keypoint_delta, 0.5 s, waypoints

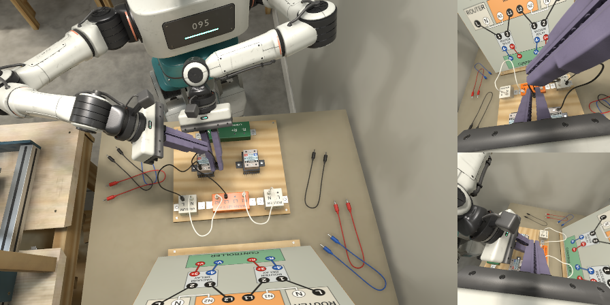R -80 638 295, 71 71 5, 9 -2 -100, 2. L -49 747 291, 15 78 -60, -99 13 -8, 10. Base. Camera 930, -2 91 40, 100 2 0

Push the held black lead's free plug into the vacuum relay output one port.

R457596498491509502508493500 L483542528481508513461516511 B500500500
